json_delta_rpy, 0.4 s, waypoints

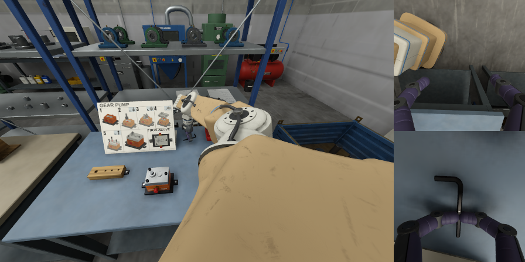R 319 -675 -2, 0 0 -100, -66 75 0, 0, tips 0 -9 129, 0 7 130. L 401 234 192, 1 -2 -100, 86 50 0, 97, tips 0 57 146, 0 -56 146. Base. Head -70 40. Camera 46 -82 617, 26 -72 -64, -94 -34 0

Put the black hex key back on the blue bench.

{"right": {"position": {"x": 0.1, "y": -0.2, "z": -0.2}, "grip": 0.08, "thumb": {"thumb_x": 0.0, "thumb_y": -6.6, "thumb_z": 0.3}, "index": {"index_x": 0.0, "index_y": 7.3, "index_z": 0.1}}, "left": {"position": {"x": 0.1, "y": -0.2, "z": 0.0}, "rotation": {"roll": 0.0, "pitch": -0.1, "yaw": 0.0}, "thumb": {"thumb_x": 0.0, "thumb_y": -0.2, "thumb_z": 0.0}, "index": {"index_x": 0.0, "index_y": -0.1, "index_z": 0.0}}, "base": {"forward": 0.1, "left": 0.0, "turn_left": 0.0}}
